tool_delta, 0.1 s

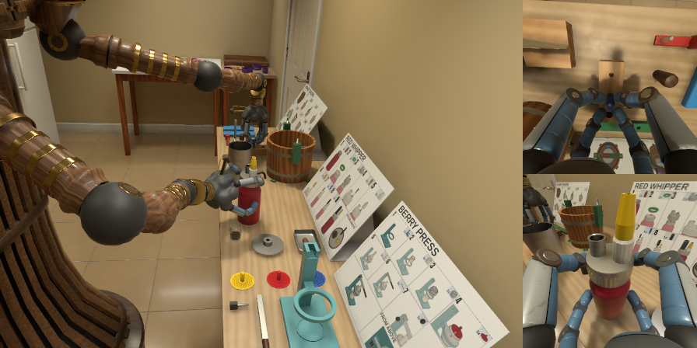R -7 655 1100, 65 33 68, 35 67 -65, 96, tips 0 -58 178, 58 1 178, 5 57 178, -56 -6 177. L 8 712 1666, -1 100 0, -81 0 58, 27, tips 0 24 178, 23 0 177, 0 -22 177, -21 0 178. Base. Camera 783, 3 47 88, 100 -6 0

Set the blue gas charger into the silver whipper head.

R499501500501501500485t502520495i471481489m478473491r525523491 L501500507500500500504t500502501i503500501m500497501r497500501 B500500500
